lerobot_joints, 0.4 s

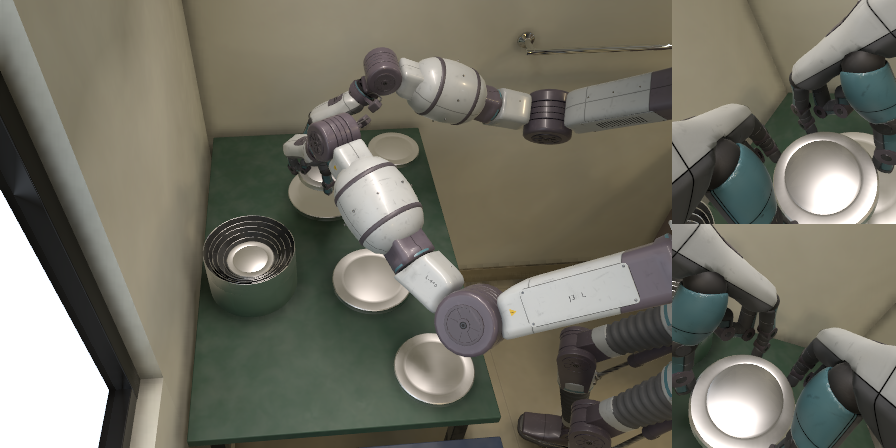R joints 62 19 -33 82 35 -74 19, 859 -77 167, -3 15 -99, 97 23 1, 58, tips 19 4 153, 20 107 154, 9 56 78. L joints 64 15 -36 79 34 -74 21, 861 18 168, -3 -16 -99, -96 27 -1, 57, tips 19 -4 153, 20 -108 155, 9 -56 79. Torso joints 526. Base. Camera 378 983 1141, 27 -63 -72, -92 -40 0
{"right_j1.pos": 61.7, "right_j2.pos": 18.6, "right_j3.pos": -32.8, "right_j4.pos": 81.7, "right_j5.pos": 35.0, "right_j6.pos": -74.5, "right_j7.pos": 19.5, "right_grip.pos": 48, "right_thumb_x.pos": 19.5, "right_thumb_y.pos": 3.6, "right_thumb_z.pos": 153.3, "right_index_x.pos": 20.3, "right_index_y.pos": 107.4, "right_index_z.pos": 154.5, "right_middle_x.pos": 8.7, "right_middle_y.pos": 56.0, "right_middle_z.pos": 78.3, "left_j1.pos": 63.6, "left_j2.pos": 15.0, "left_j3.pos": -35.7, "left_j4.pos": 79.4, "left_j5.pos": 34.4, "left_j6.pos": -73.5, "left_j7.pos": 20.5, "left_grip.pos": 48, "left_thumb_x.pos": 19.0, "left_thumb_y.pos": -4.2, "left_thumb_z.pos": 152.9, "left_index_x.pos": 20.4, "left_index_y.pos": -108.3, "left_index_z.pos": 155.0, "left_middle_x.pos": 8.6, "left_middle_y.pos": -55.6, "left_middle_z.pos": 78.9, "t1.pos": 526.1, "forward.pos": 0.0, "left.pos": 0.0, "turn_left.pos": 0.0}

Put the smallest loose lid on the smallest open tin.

{"right_j1.pos": 61.6, "right_j2.pos": 18.5, "right_j3.pos": -32.9, "right_j4.pos": 82.3, "right_j5.pos": 34.8, "right_j6.pos": -74.6, "right_j7.pos": 19.9, "right_grip.pos": 36, "right_thumb_x.pos": 24.9, "right_thumb_y.pos": 12.7, "right_thumb_z.pos": 154.2, "right_index_x.pos": 22.4, "right_index_y.pos": 100.0, "right_index_z.pos": 155.1, "right_middle_x.pos": 8.8, "right_middle_y.pos": 56.0, "right_middle_z.pos": 78.2, "left_j1.pos": 63.4, "left_j2.pos": 15.0, "left_j3.pos": -35.7, "left_j4.pos": 79.9, "left_j5.pos": 34.2, "left_j6.pos": -73.7, "left_j7.pos": 21.1, "left_grip.pos": 36, "left_thumb_x.pos": 25.8, "left_thumb_y.pos": -13.2, "left_thumb_z.pos": 154.3, "left_index_x.pos": 22.2, "left_index_y.pos": -104.3, "left_index_z.pos": 155.9, "left_middle_x.pos": 8.6, "left_middle_y.pos": -55.6, "left_middle_z.pos": 78.8, "t1.pos": 526.2, "forward.pos": 51.9, "left.pos": -3.8, "turn_left.pos": 10.2}
